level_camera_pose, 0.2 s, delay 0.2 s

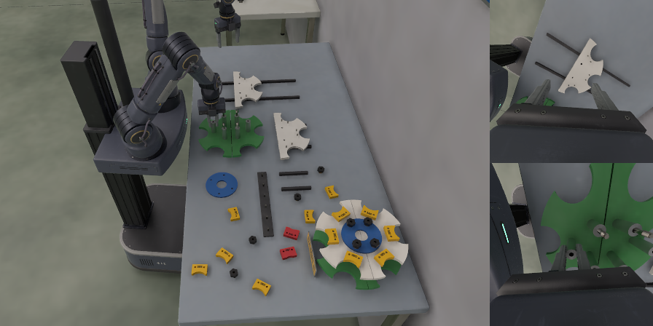R -149 1110 1242, 0 100 0, 99 0 12, 18. L -88 944 1621, 0 100 0, 88 0 48, 81. Base. Camera 2036, -1 74 67, 100 1 0
R463777560500600500599500512018 L478736655500600500588500548081 B500500500

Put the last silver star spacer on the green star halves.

R463779560500600500599500512008
